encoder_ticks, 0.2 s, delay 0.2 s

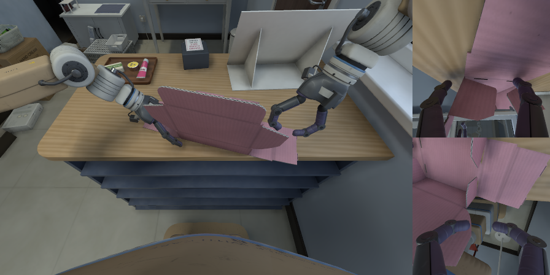R joints 119 41 -104 109 -70 37 -103, 343 -195 986, -18 34 -92, -10 -94 -33, 37, tips 0 -27 130, 0 26 130. L joints 81 35 -84 87 -55 18 -35, 445 89 882, 0 -68 -73, 100 1 0, 117, tips 0 69 147, 0 -65 148. Torso joints 451. Base. Head 0 54. Camera 98 0 1310, 58 0 -82, 0 -100 0
3399,2519,868,3284,1246,2472,881,37,0,-27,130,0,26,130,2973,2447,1091,3040,1425,2249,1650,117,0,69,147,0,-65,148,451,0,0,2048,2048,2668

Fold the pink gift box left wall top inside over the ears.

3394,2545,905,3379,1263,2455,965,36,0,-27,130,0,27,130,2972,2447,1091,3041,1426,2248,1650,126,0,79,144,0,-79,144,451,0,0,2048,2048,2668
